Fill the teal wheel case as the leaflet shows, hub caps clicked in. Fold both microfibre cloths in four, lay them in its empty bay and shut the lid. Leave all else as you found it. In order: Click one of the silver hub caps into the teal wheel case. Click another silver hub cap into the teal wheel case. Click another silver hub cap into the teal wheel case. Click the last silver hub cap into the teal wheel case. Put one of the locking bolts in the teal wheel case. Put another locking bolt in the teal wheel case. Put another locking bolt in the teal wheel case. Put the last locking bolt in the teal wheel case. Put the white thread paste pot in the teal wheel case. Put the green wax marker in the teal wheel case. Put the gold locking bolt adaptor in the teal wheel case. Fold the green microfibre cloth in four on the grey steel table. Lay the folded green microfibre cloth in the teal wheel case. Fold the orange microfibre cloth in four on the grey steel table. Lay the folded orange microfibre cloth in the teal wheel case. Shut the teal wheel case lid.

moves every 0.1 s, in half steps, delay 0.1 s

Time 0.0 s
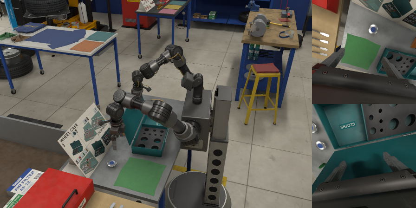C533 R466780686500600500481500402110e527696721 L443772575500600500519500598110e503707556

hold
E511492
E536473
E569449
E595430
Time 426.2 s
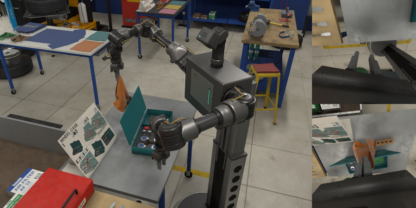C533 R434728681500600500519500598002e483651716 L504787541501600500559500581030e515691488

hold
hold
R497500485
R496500467500498500500
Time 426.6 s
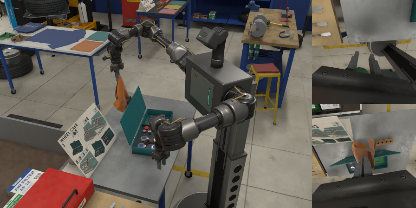C533 R434728681500600500519500598002e483651716 L504787541501600500559500581030e515691488

R492498449500494500500
R490496437499492502500
R491498432500492500500
R491498432500492500500
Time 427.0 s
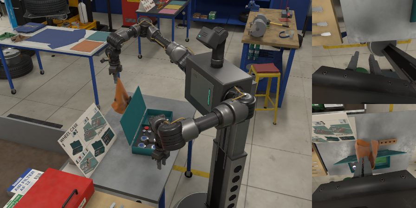C533 R432728670500600500515500599002e479649710 L504787541501600500559500581030e515691488

R490498434498494499500
R489498431497494501500e476482449
R490498434499492502500
R491498432500492500500
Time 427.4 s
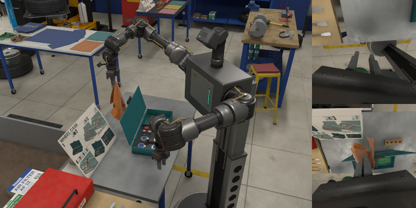C533 R430728657500600500510500599002e473645700 L504787541501600500559500581030e515691488

R492496431500492500500
R491498432500494500500
R488498433499492502500
R490498434498492499500
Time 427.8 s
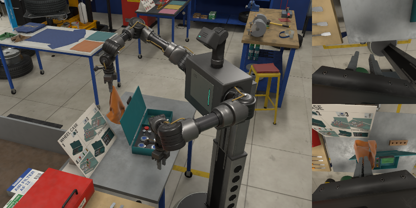C533 R428727642500600501505499600002e468643688 L504787541501600500559500581030e515691488

R491498432498492499500
R491498432500494500500
R493498432499494502500
R496500431499492502500e490492441
